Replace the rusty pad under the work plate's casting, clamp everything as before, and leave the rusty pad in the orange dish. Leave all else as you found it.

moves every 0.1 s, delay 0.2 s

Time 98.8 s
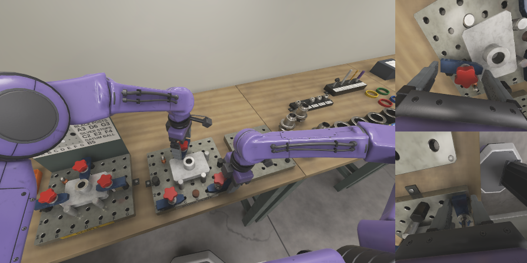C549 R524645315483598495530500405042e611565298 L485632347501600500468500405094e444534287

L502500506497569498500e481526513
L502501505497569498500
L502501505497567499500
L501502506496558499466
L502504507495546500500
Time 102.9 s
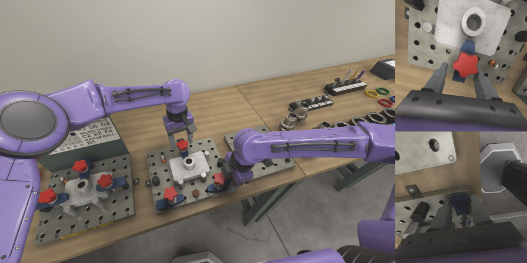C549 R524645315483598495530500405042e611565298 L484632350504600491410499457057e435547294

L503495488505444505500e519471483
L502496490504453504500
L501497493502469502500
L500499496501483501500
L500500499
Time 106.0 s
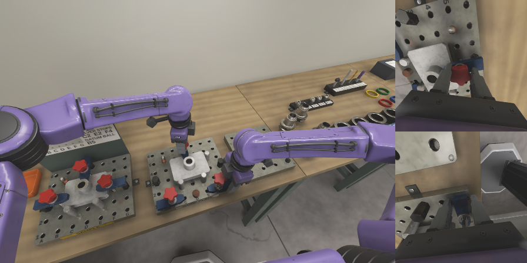C549 R525645315484598495530500405042e611565297 L485630345500600500520499598040e421556294

L500500498500583501500e496526503
L500500498500583501500
L500500498500584501500e498526502
L500500499500580501500
L499500499500561501500
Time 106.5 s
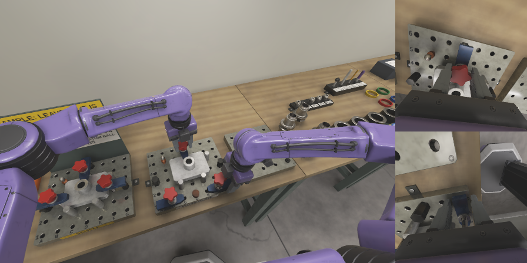C549 R524645315483598495530500405042e611565297 L485630345500600500597500526040e418566295

L499499500500538500500
L500500500500519500490
L500500500500508500490
L500500500500504500490
hold
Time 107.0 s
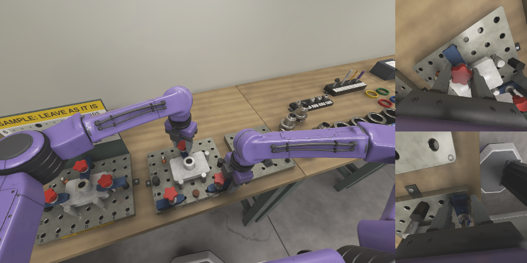C549 R525645315484598495530500405042e611565298 L485631345500600500590500456041e417572296

hold
hold
L500500500500502500513
hold
hold
hold
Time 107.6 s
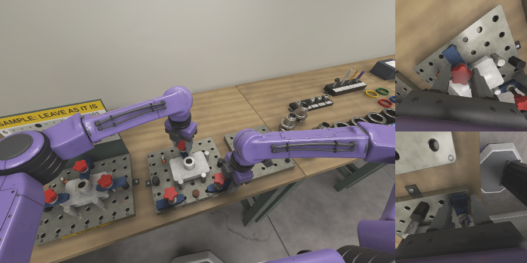C549 R524645315483598495530500405042e611565298 L485631345500600500589500454054e417572296

L500491499
L500475498e497489498
L498466495501489500488e494482497
L496469490501469499500
L494478485502449499500
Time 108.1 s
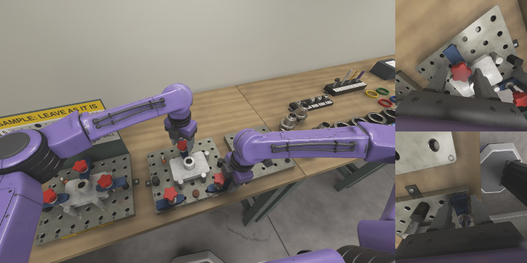C549 R524645315484598495530500405042e611565298 L485626345500600500589500454051e417570296

L492489480502433500500e485468490
L490495478502425500500e487466489
L489498477502422500500e489466488
L488499476502420501500e492464487
L488500475501420501500e497463487
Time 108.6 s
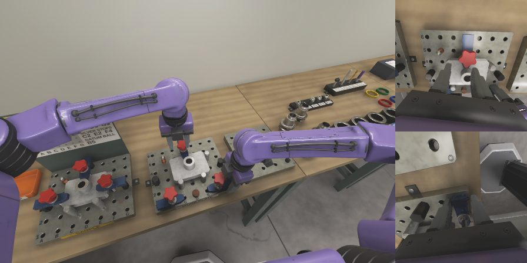C549 R524645315483598495530500405042e611565298 L482620338499600503597500526042e412559293

L488500475501419502500e500462486
L488500475500419502500e503462485
L489499475500419502500e506463484
L489499474500420503500e507463483
L489499474499420503500e508464482
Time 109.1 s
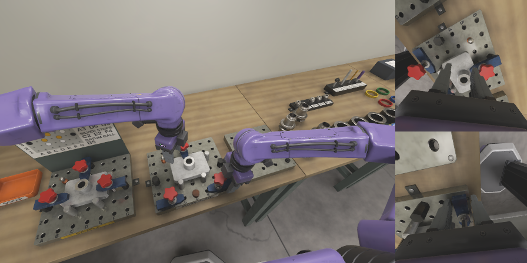C549 R524645315483598495530500405042e611565298 L478620329495600502523500597042e411545288

L489499474498420503500e508465481
L490499474498419502500e508467479
L490499474498419502500e507468477
L491499474498419501500e506469475
L491499475497420501500e506470473
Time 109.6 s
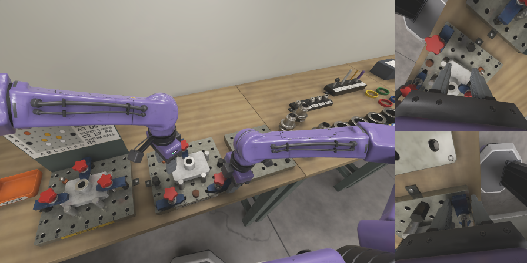C549 R524645315483598495530500405042e611565298 L474619319494600493425500566042e414531280

L492499475497420500500e506471471
L492500476497420499500e506471468
L492500476497420499500e507470465
L492500477498420498500e510470463
L492500478498420498500e515471461
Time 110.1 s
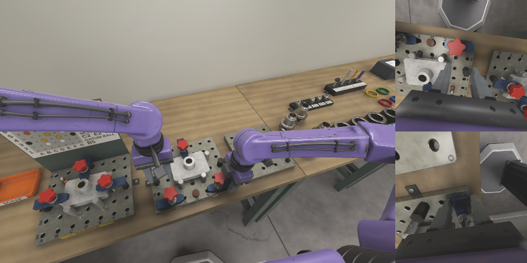C549 R524644315483598495530500405042e611565297 L471619309505599489407500464042e416519270

L493501480498420498500e521472460
L493504482499422497500e527476462
L494508485499425497500e533479466
L496521488500439498500e535488484
L500539491500461499500
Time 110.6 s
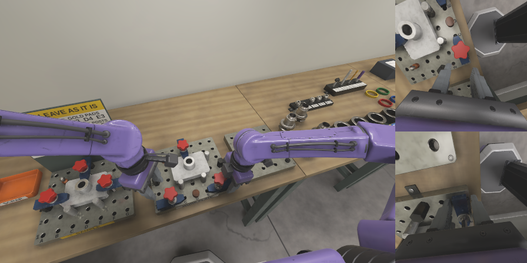C549 R524645315483598495530500405042e611565298 L468620301516599498487500401042e423508255

L503551495
L505553498500493500500
L506546501
L506538501
L505527500
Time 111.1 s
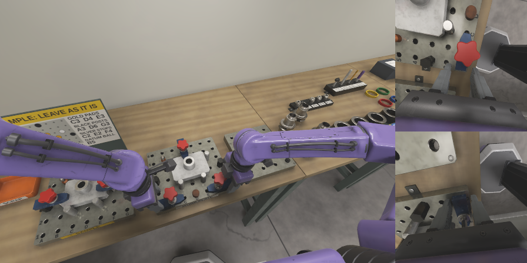C549 R524645315484598495530500405042e611565297 L469636298516599505530500405042e435508258

L503516500
hold
hold
hold
hold
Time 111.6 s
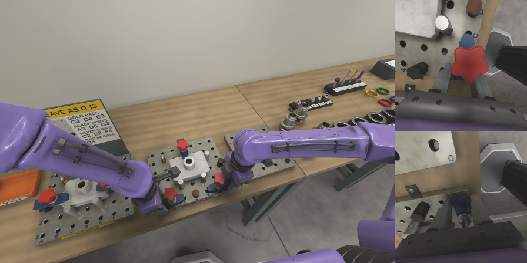C549 R524645315483598495530500405042e611565297 L470644298516598505531500405042e440513268

R500500500500500500460 L500500499500500500460
R500500500500500500460 L500500499500500500460
R500500500500500500467 L500500500500500500473
hold
R500498500 L500498500
R500487500 L500488500
R499474500 L500475500
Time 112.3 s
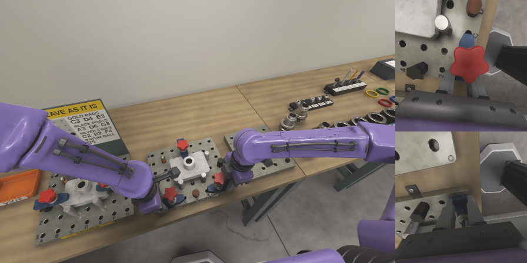C549 R524645315483598495530500405028e611565298 L470644298516598506531500405027e440514268

R499463500 L500464500
R499457500e506489492 L500457500
R499457503e503488494 L499457503e482483467
R497460510 L497460510
R492471525 L492471525
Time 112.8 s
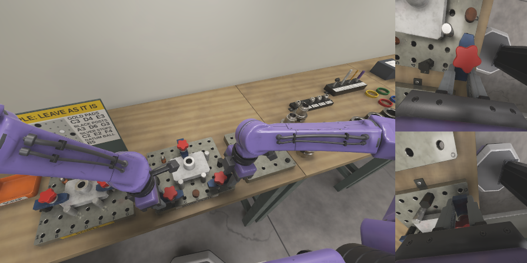C549 R524634316484599495530500405028e612562296 L470634298516599506531500405027e438509260

R487483539 L487483539
R484493547 L485493547
R484500547 L485500547
R489507535e483504516 L489507535
R493513520 L493512520
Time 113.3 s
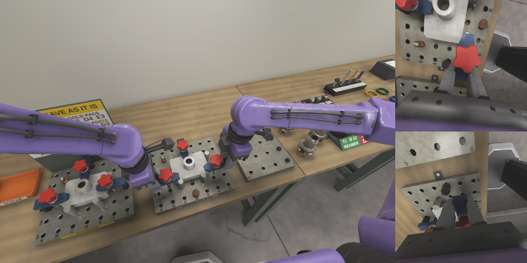C549 R521625327484599494530499405028e608557299 L467625310516599505530500405027e432507257

R497515509 L497515509
R499516503 L499516503
R500515501 L500515501
R500514500 L500514500
R500513499 L500513499
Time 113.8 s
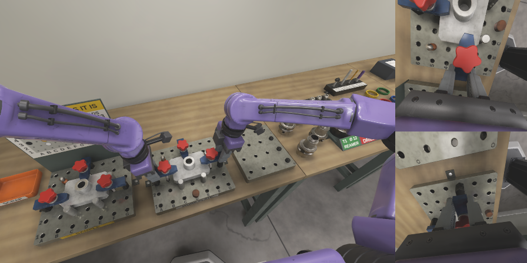C549 R518630335484599495530500405028e602559304 L464630317516599505531500405027e432512265

R500512499 L500512499
R500509499 L500508499
hold
hold
hold
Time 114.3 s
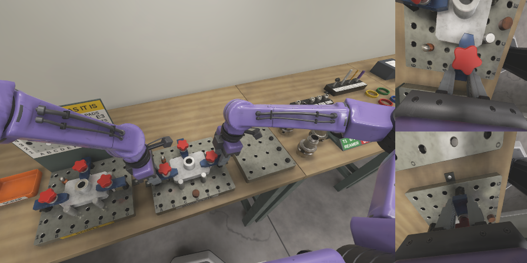C549 R518636335484599495530500405028e602561305 L464635317516599505530500405027e433514268

R500500499500500500530 L500501499500500500530
hold
hold
hold
R499499500 L500499500
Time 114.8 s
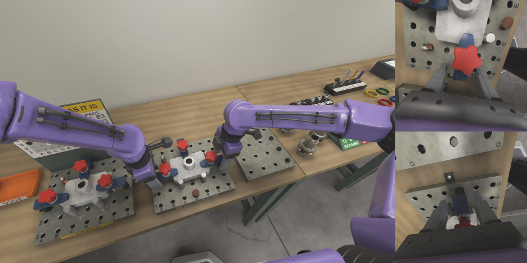C549 R518636335483598495530500405058e602561305 L464636317517598506530500405057e433514269

R496493499501500497500 L504493501499500504500
R491487497502500493500 L509487503498500507500
R487484496503500491500 L514484504497500509500e529495493
R484485494503500490500 L517484505497500510500e530497495
R482486494504500490500 L518486505497500510500e530499496
R482488494503497491500 L517488506497503509500e528501498
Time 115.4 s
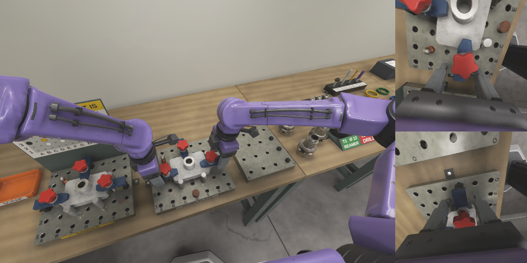C549 R515632334490599497530500405058e598558307 L467632318510599503530500405057e438513268

R487492496503483493500e480494509 L512492504498517507500e513503501
R493495498502467496500e491505506 L508495503499534504500e495503505
R497498499501455499500e499512504 L503498501500548502500e480504509
R499499500500451500500 L501499501500552500500
R499500500500463500500 L500500500500540500500
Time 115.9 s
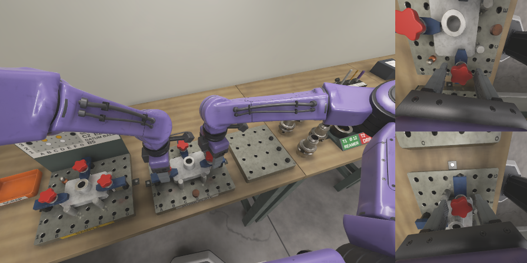C549 R510629332500600500549500413058e589553311 L472628320500600500510500401057e446513267

R500500500500478500500
L500500500500510500500
hold
hold
hold
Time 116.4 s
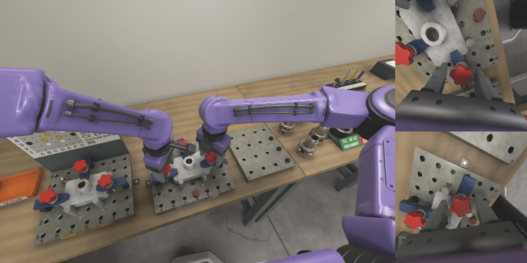C549 R510629332500600500579500438058e590556311 L472629320500600500469500405057e439515270

R500500500500500500460 L500500500500500500460
R500500500500500500460 L500500500500500500460
R500500500500500500460 L500500500500500500460
R501500499500500500490 L499500499500500500490
R501500499500504500490 L499500499500504500490
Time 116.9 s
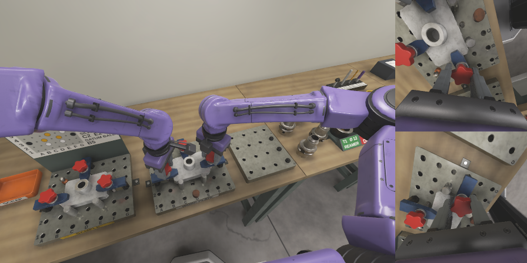C549 R510629332500600500579500438040e590556311 L472629320500600500468500405040e439515270

R501500499500524500490e499495499 L500500498500524500490
R501500499500548500500 L500500498500548500500
R501500498500567500500e495483497 L500500498500567500500
R501500498500577500500 L499500498500577500500
R500501498500580500500e492479496 L499501499500581500500e458522516
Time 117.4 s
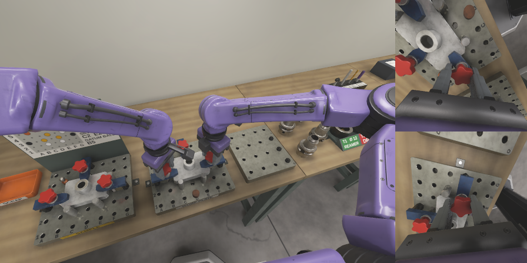C549 R510629332500600500558500419040e589555311 L472629320500600500443500418040e436516271

R500501498499582500500 L499501499500582500500
R500501498499582500500e489476495 L499501499500582500500e459528516
R500501498499583500500 L499501500500582500500
R499501498499583500500e487475493 L499501500500582500500e465532514
R499501499500582500500 L499501500500582500500
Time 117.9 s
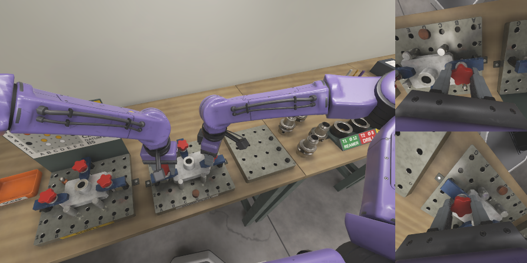C549 R510629332500600500457500410040e586546309 L472629320500600500401500511040e421523276

R499501499500582500500e484474491 L499501500500582500500e471533511
R499501499500582501500 L499501501500583500500
R499501499500583501500e479472489 L500501501500583500500e477534510
R499501500500583501500 L500501501500582500500
R499501500500583501500e474472486 L500501501500582500500e481533508
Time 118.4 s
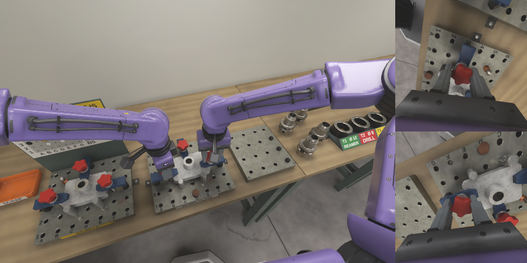C549 R510629332500600500400500497040e580535306 L472629320500600500465500594040e408535281

R499502500500583501500 L500501501500582500500
R499502500500582501500e467473483 L501502501500582500500e485532506
R499502500500578500500e456469477 L501502501500578500500
R499502501500558500500 L501502501500557500500
L501502500500534500500
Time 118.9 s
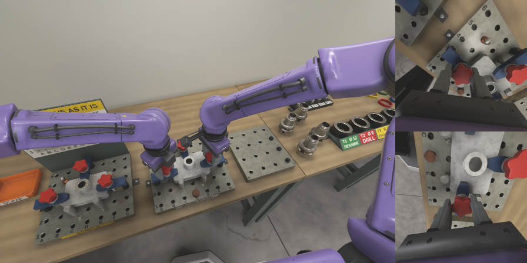C549 R510629332500600500453500588040e570524301 L472629320500600500568500574040e401547284

R500501501501516500500
hold
hold
hold
R500501501500500500512 L501501500500500500512
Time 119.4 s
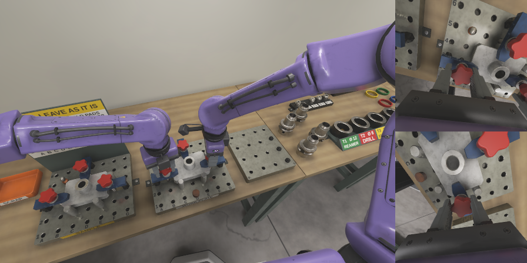C549 R510629332500600500491500600040e561518296 L472629320500600500591500541040e399552284

hold
hold
L501500500
R500500500501495500500 L500500500500496500500
R500500499501475500500 L500500500500475500500
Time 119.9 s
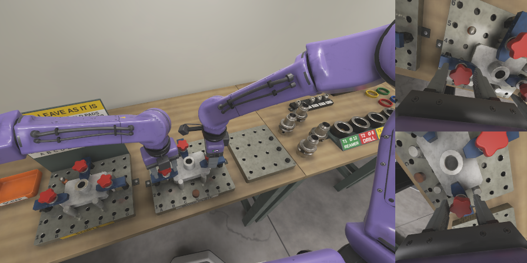C549 R510629332500600499492501600052e561518295 L472629320500600500591500541052e399552284

R500500500500452500500 L500500500500452500500e506482497
R500500500500433500500 L501499500500433500500e509477496
R501500501500424500500 L501499500500424500500
R501500501500420500500e533527518 L500499500500420500500e514472495
R500500500500419500500 L500500500500419500500
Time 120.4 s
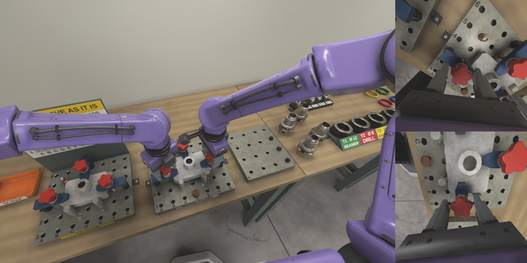C549 R510629332500600500445500584052e565521298 L472629320500600500561500579052e401548284

R500499500500419500500e530530516 L499500500500418500500e518470493
R500499500500419500500 L500500500500418500500
R501500501500419500500e525531513 L500499500500418500500e523470491
R501500501500419500500 L500499500500418500500
R500500500500419500500e520530510 L500499500500419500500e528471490
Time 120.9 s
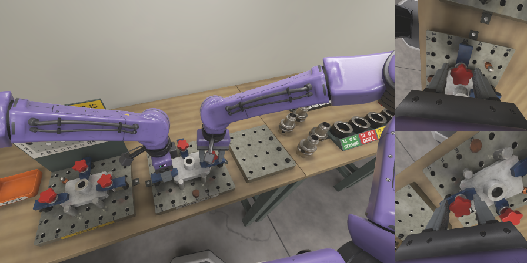C549 R510629332500600500401500490052e577532305 L472629320500600500457500590052e408537281

R500499500500419500500 L499499500500419500500
R500500500500419500500e516528508 L499499500500419500500e533473488
R500500500500419500500 L499499500500418500500
R500500500500418500500e512527506 L500499500500418500500e537477486
R500500500500418500500 L500499501500418500500
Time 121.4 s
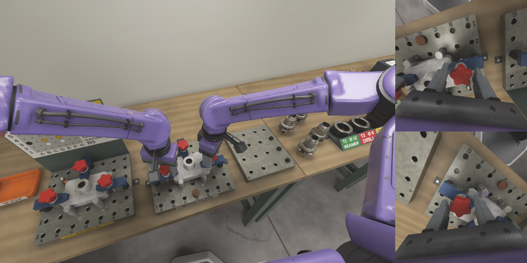C549 R510629332500600500464500407052e584543309 L472629320500600500400500503052e419525277

R500500500500418500500e510526505 L500499501500419500500
R500500500500419500500 L499499501500419500500
R500500500500419500500e508524504 L499500501500419500500e541487485
R501499500500423500500 L499500501501423500500
R500500500500443500500 L500500500501443500500
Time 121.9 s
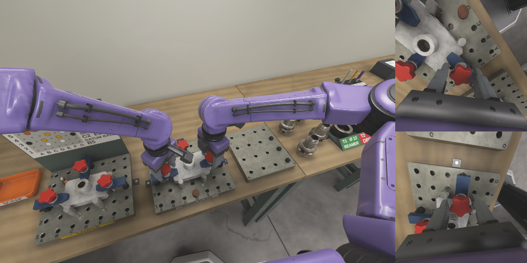C549 R510629332500600500567500425052e588552311 L472629320500600500452500412052e434516272

R500500500500466500460 L500499500501466500460
R500500500500485500460 L500500500500485500460
R500500501500495501460 L499499501500495500460
R499500501500499501490
R499500501500504501490 L499500501500504500500
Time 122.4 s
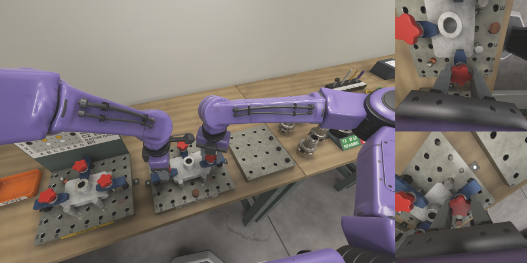C549 R510629332500600500597499477040e590558312 L472629320500600500511500401040e445514268

R499500500500524500490e500496499 L500500501500525500500e484502506
R499500500500548500500 L500500501500549500500
R499500501500567500500e497482497 L500500501500568500500
R499500501501576500500 L500500501500577500500
R499500501501580500500e494478496 L500500501500581500500e456516516
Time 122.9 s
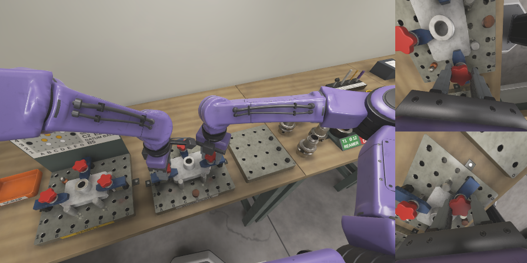C549 R510629332500600500587500451040e589557312 L472629320500600500483500401040e442514269

R499500501501582500500 L500500501500582500500
R500500501501582500500e492477495 L501500501499583500500
R500500501501582500500 L501500501499583500500e458526516
R500500501500582500500 L501500501499583500500
R501500501500582500500e486472492 L501500500500583500500e462530514
